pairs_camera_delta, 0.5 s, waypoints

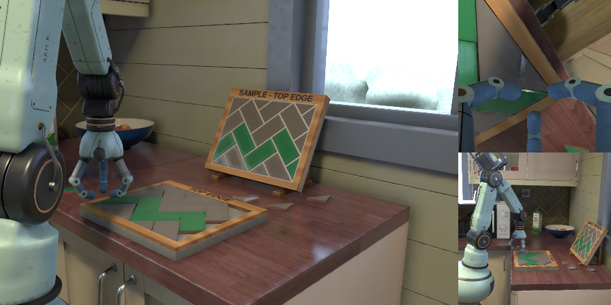R -281 97 966, -4 98 21, -96 -10 27, 36, tips 0 -26 133, 23 13 133, -22 12 133. Base. Camera 359, 1 -98 -22

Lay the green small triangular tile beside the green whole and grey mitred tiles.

position x=-64 y=-22 z=+75 rotation rx=-0.5 ry=+36.0 rz=+7.3 grip=+1 thumb thumb_x=+0 thumb_y=+0 thumb_z=+0 index index_x=+1 index_y=+0 index_z=+0 middle middle_x=+0 middle_y=+0 middle_z=+0 | base forward=+0 left=+0 turn_left=+0.0
